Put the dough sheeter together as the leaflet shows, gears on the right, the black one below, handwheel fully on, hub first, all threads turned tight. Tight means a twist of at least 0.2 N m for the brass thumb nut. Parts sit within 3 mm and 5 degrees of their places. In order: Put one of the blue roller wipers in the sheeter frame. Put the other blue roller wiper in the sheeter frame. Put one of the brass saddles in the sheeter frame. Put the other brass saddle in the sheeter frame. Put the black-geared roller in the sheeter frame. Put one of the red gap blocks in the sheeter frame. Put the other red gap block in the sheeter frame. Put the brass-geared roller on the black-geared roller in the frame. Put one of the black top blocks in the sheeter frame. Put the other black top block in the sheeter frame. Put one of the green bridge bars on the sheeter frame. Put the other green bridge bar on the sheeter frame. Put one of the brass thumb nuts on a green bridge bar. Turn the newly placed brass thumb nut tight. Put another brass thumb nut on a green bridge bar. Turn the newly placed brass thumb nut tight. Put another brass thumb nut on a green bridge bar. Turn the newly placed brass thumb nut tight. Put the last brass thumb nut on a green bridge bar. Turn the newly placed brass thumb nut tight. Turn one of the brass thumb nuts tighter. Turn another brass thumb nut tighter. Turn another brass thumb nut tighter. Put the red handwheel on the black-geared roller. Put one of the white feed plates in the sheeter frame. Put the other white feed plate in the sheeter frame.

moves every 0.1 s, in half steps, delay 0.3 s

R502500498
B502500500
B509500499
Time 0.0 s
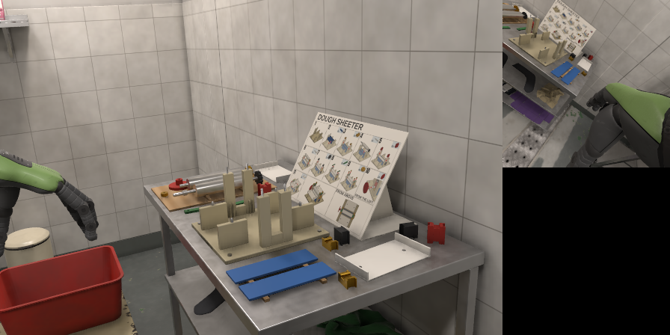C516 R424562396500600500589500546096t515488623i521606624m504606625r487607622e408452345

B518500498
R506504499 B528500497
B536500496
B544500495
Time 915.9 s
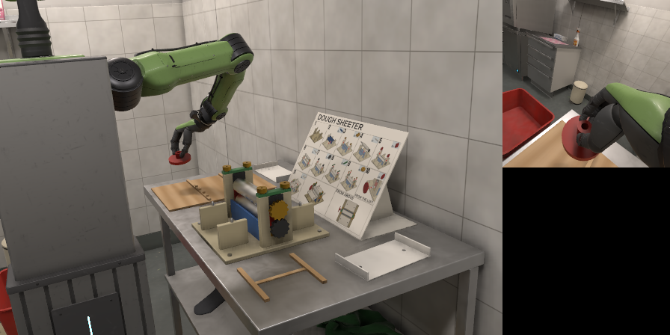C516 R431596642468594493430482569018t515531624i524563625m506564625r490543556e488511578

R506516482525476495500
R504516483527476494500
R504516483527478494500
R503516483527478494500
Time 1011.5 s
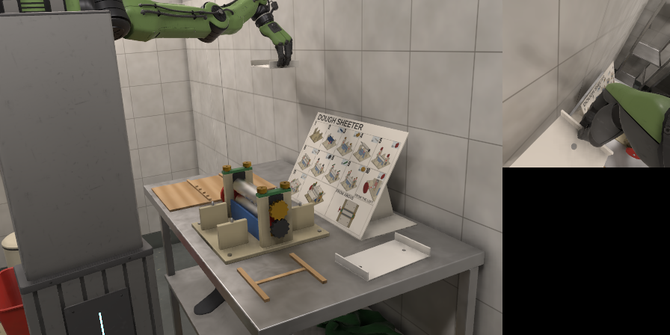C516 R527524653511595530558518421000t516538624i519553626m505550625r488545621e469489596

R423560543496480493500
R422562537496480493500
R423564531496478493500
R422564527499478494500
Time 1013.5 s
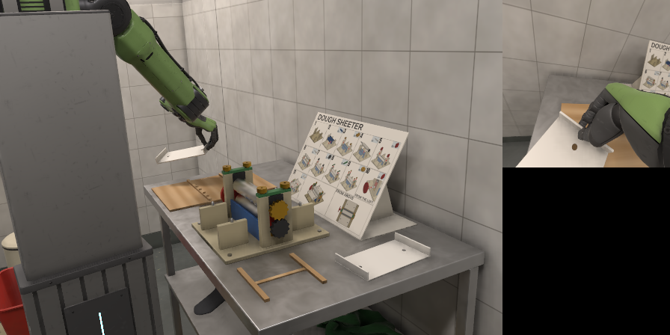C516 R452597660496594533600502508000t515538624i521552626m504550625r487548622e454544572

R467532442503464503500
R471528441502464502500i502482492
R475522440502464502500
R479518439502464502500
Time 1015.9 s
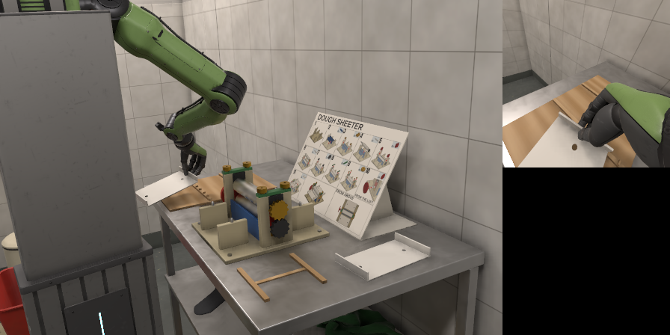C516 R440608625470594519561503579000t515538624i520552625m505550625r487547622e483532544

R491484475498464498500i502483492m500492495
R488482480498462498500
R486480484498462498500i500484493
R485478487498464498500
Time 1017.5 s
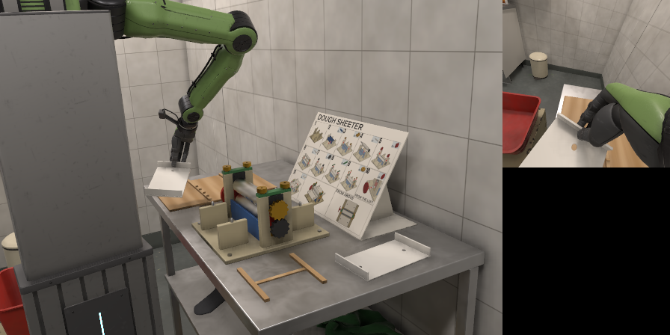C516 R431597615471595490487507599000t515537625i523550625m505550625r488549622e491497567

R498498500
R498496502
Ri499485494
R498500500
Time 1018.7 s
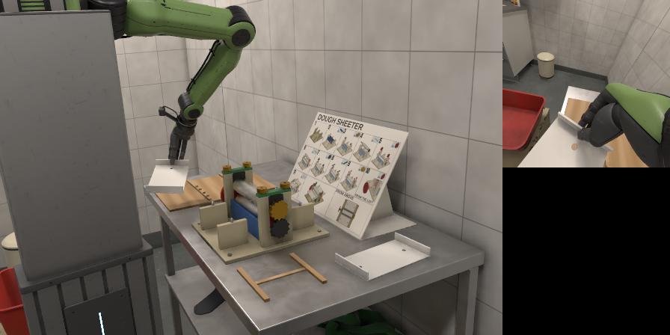C516 R429595616472595486478508597000t515537624i522551626m505550625r488548622e489494571

R468480495497466497500
R468480493497466497500
R468480493497466497500
R466480493497466497500
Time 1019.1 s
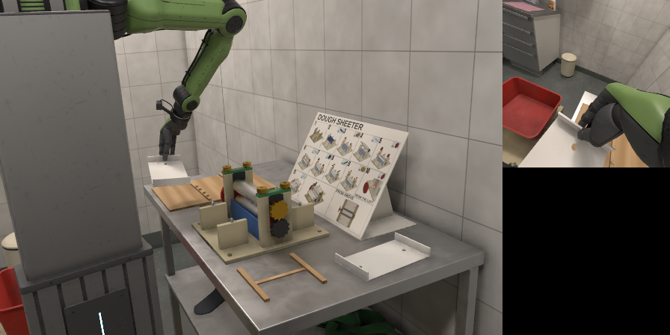C516 R421590615480595477452511587000t515537624i522551626m505550625r488548622e482483584

R468478493498466498500
R467478491498466498500
R467478489497468497500
R465478487497468497500
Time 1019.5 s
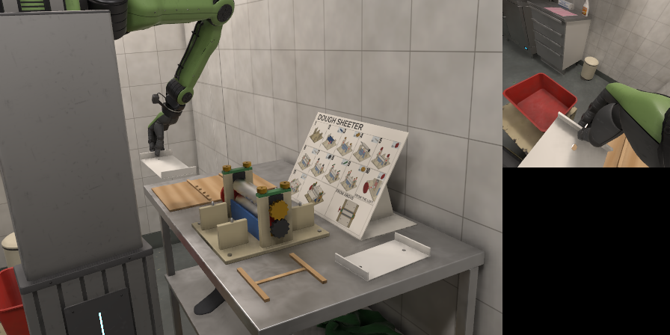C516 R416586614488595472433513573000t515537624i522551626m505550625r488548622e475477591

R463476488500466498500
R460472484500466498500
R457468479498466498500
R451462474498466498500
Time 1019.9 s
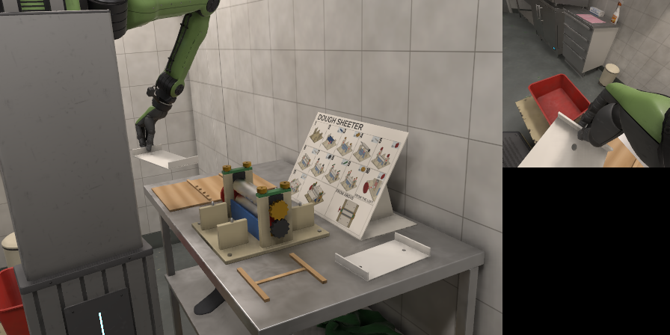C516 R408580611499595469416516551000t515537624i522551626m505550625r488548622e463469600

R443454463498468498500
R439446454496470501500
R449448452496474501500
R460454455498482498500
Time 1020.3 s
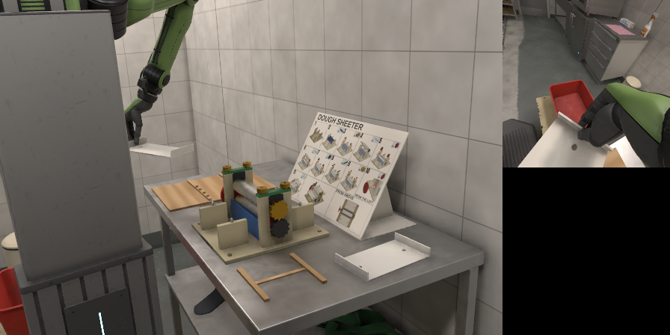C516 R400573607507595469406517531000t515537624i522551626m505550625r488548622e454462604

R472466465498488498500
R482476473498492500500t502532485i498487494
R489488486498496500500
hold
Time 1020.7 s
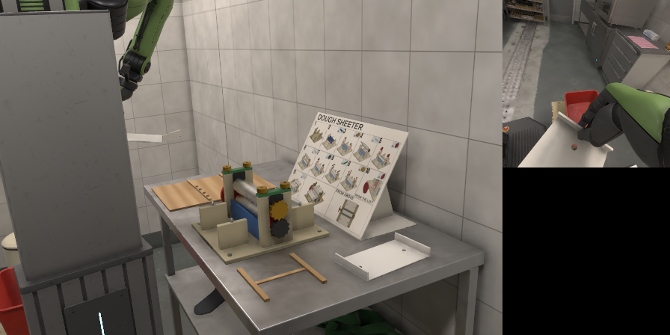C516 R390563597513594469403518514000t515537624i522551626m505550625r488548622e443451605

Ri499485493
R496502499
B500500499
B500500489
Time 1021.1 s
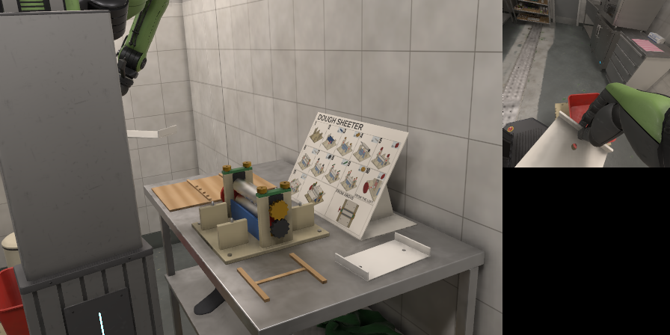C516 R389560595513594468402518511000t515538624i520552626m505550625r488547622e441448604

B500500472
B500500455
B500500447
B500500448
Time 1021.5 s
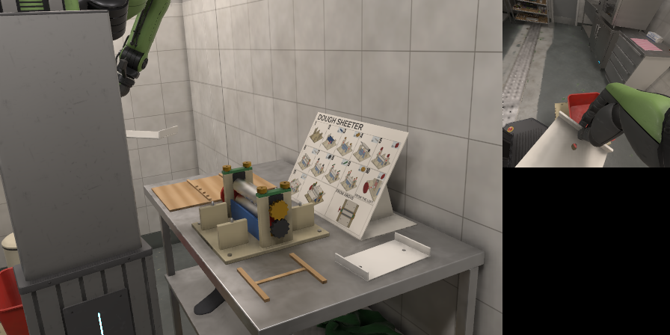C516 R392560595512594468403518515000t515538624i520552625m505550625r488547622e445448602

B500500460
B500500478
B494500495
B482500502
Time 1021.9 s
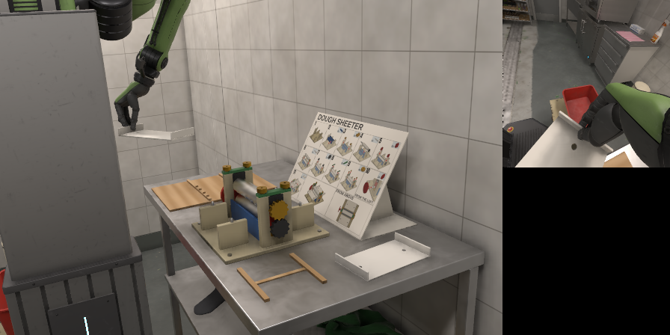C516 R406561594508594466406518528000t515538624i520552625m505550625r488547622e458448595

B469500502
R505494485 B464500500
B470500499
B485500498
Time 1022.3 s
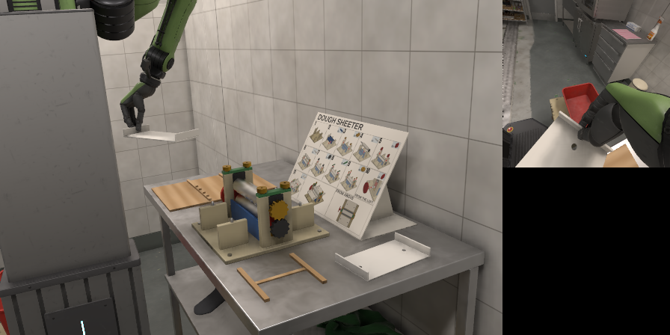C516 R409561590507594466406518530000t515538624i520552625m505550625r488547622e463449589

B497500493
B502500482
Rr500498499 B502500467
B501500453
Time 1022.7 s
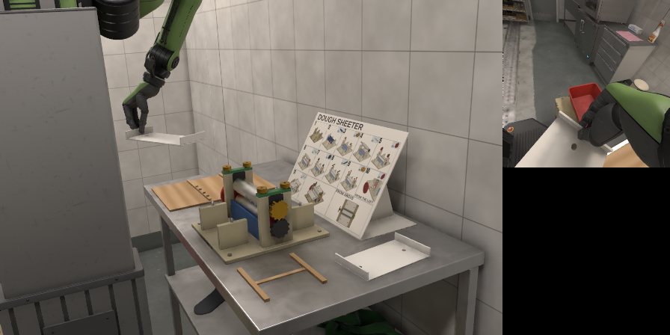C516 R415560577506594467406517531000t515538624i520552625m505550625r488547622e469449577

B500500441
B499500434
R502500498 B499500430
B500500429
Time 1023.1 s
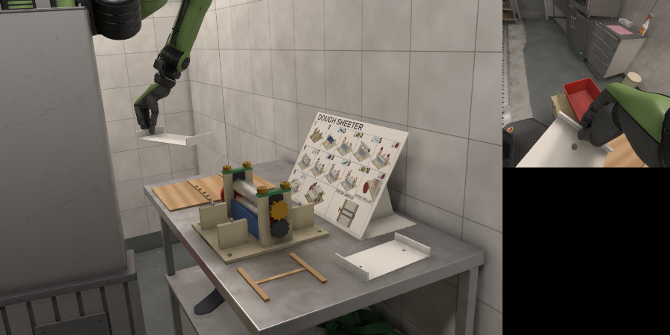C516 R425561577503594465410518540000t515538624i520552625m505550625r487548622e476448572

B501500430
B500500435
B500500443
B500500453
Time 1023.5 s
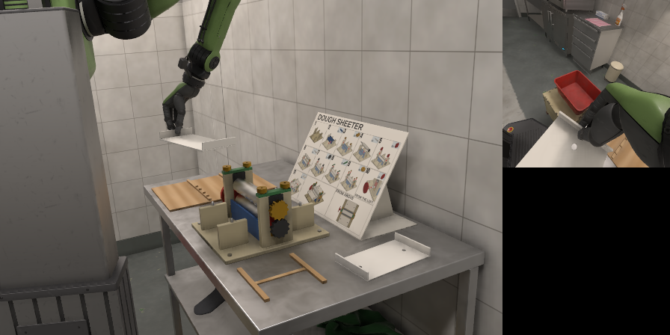C516 R447561567495594466423518561000t515538624i520552625m505550625r487548622e498449547

B499500465
B499500481
hold
hold
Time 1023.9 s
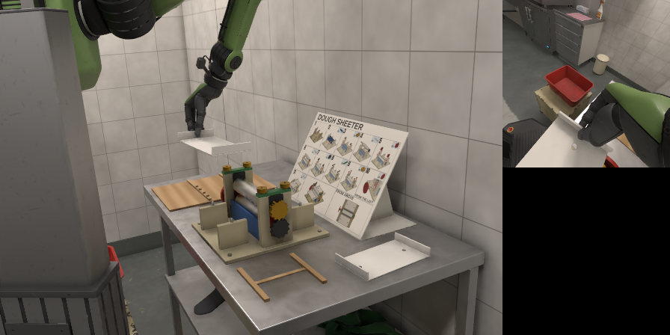C516 R460561558489594467432517572000t515538624i520552625m505550625r487548622e507449531

R505514497499508494500 B500500500
R511528494500514490500
R512530491500514490500
R510522492500512492500
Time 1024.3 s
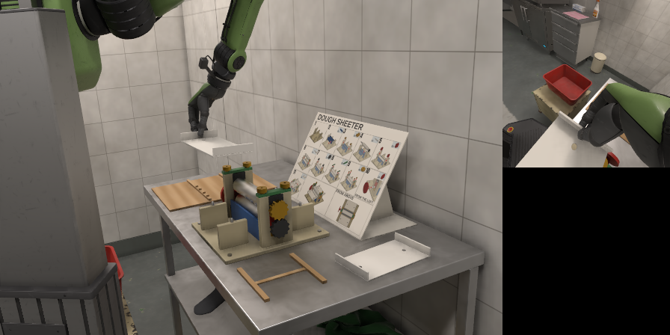C516 R461562557490594467435519574000t515538624i520552625m505550625r487548622e508449530

R505512493
R501502496500502498500
hold
hold
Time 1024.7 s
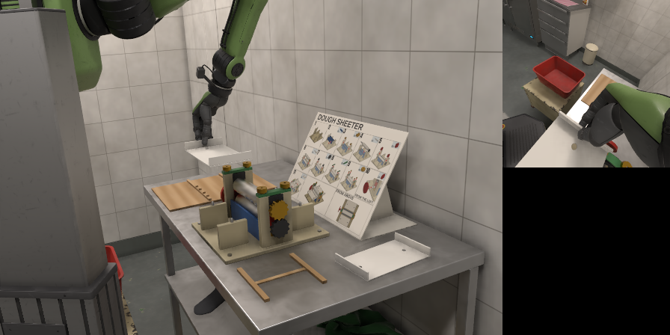C516 R463567556492594468442522579000t515538624i520552625m505550625r487548622e508452531

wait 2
R501506496i499486494m500493496e500508500
R499518496e500520500
R500532498e500534500
R500544498i500484493e498542502
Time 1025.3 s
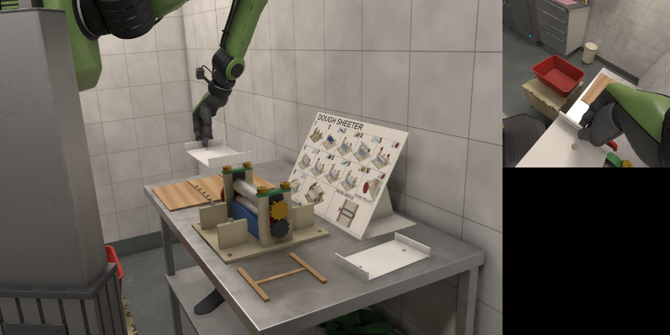C516 R463567556493594468443522579000t515538624i520552625m505550625r487548622e508452531

R500554498e499548504
R500552498t502531484i501482492m501493497e498546502
R498548500i502481491r500499500e498544502
R496546501e498542500
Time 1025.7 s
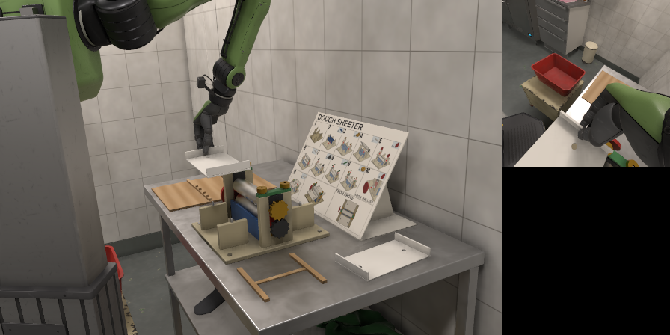C516 R464576556493595468443522579000t515538624i517553625m504550625r488547621e508462531

R496546501i499486494m500492496e498542500
R496546501i498490496r501496498e500542500
R498546500e500544500
R498548500i498488495m501493497e500544502
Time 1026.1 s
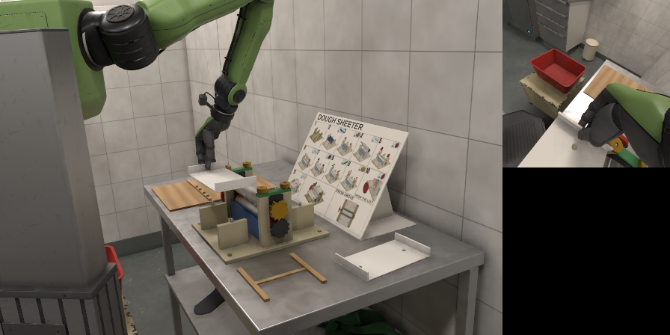C516 R464586556493595468443523579000t515537624i523551625m505551625r487549623e508472531

R498544500e498542500
R496534501t501531485i499486494m501493496e498536500
R496518499e498522500
hold
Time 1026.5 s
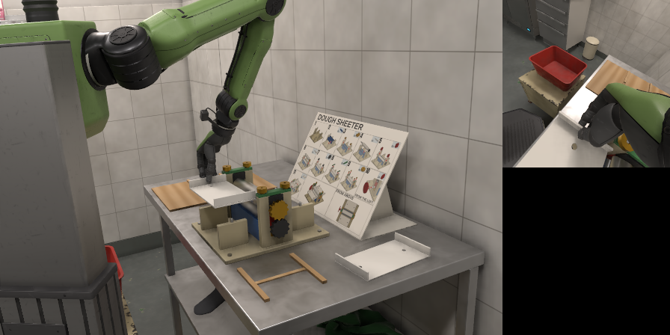C516 R464595556493595468443522579000t515538624i521553626m504551625r487548622e509480531

Ri497489496
R502500498
hold
Ri498486494
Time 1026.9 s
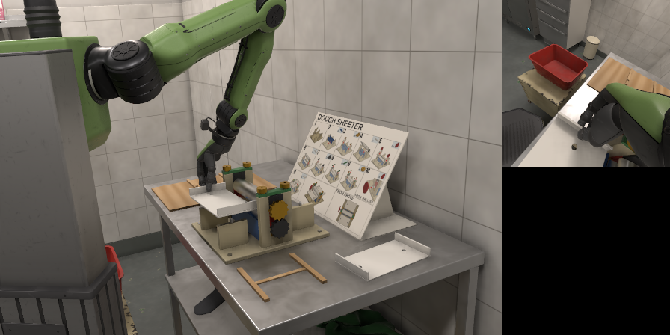C516 R463600556493595468443522579000t515538624i524552626m504551625r487549622e508485531

hold
R501500496502502500500
R501500496502502502500
R501500496502502502500
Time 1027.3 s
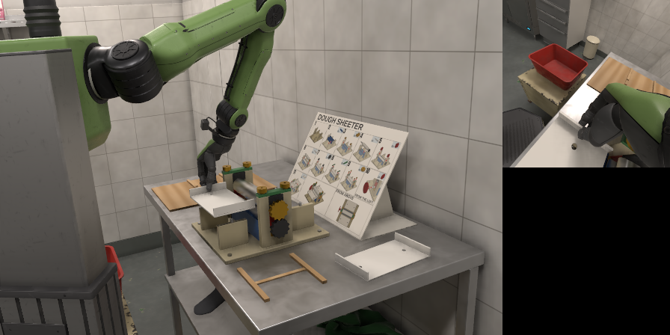C516 R463600556493594468443522579000t515538624i522553626m504551625r487548622e508485531

R503500497502504502500
hold
R502500498502502500500
hold
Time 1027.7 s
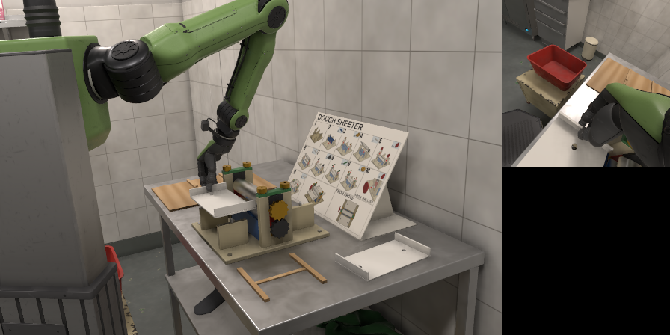C516 R464600556492595470444521580000t515538624i522552626m504551625r487548622e510486530

R500500498500500500500
hold
hold
hold
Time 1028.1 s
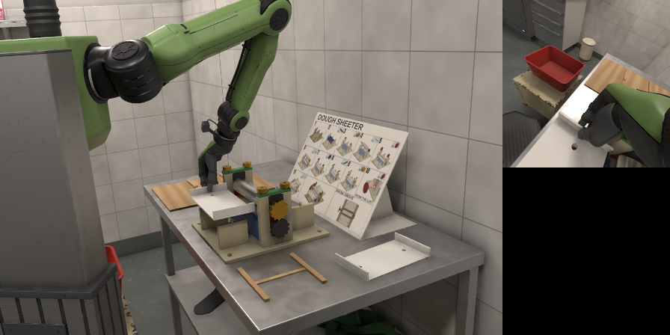C516 R464600556491595471445519581000t515538624i522552626m504551625r487548622e511486528

R501498496
hold
R501502496
R500504498
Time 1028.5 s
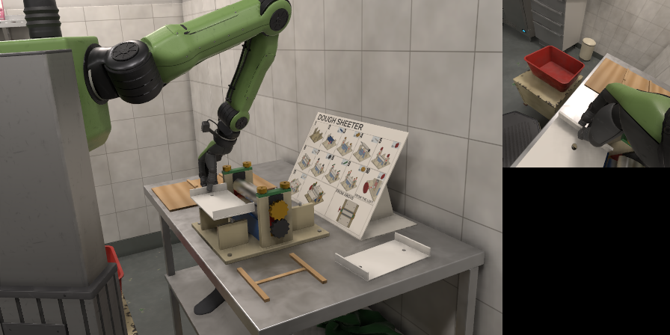C516 R464600556490595471445519581000t515538624i522552626m504551625r487548622e511487528

R500504498
R500504498
R500506498
R500508498
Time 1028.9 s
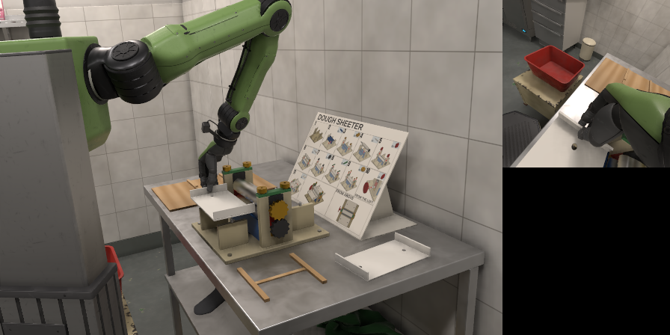C516 R464601556490595471445519581000t515538624i522552626m504551625r487548622e511487528

R502508498
R501508496
R499508496e500508500
R500508498e498510500
